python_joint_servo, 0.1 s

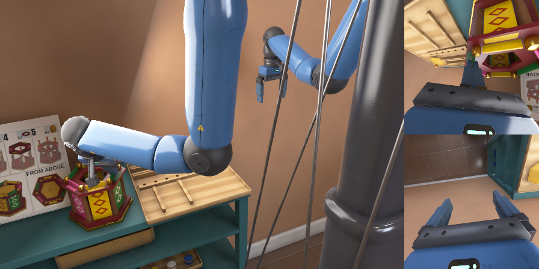R joints 6 21 88 0 -108 -6, 554 -264 1018, 0 0 -100, 0 100 0, 94. L joints 44 -3 100 34 -88 -75, 430 382 957, 48 -31 -82, 54 84 0, 2. Torso joints 838. Base. Camera -410 458 1450, 82 -36 -44, -42 -91 -5
right.servo_j([0.101, 0.362, 1.531, 0.000, -1.893, -0.101])
right.gripper.move(0.094)
left.servo_j([0.771, -0.053, 1.745, 0.594, -1.543, -1.312])
left.gripper.move(0.002)
torso.move(0.838)
base.move(0.000, 0.000, 0.000)

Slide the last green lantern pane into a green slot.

right.servo_j([0.101, 0.363, 1.530, 0.000, -1.893, -0.101])
left.servo_j([0.771, -0.051, 1.728, 0.593, -1.529, -1.321])
left.gripper.move(0.000)
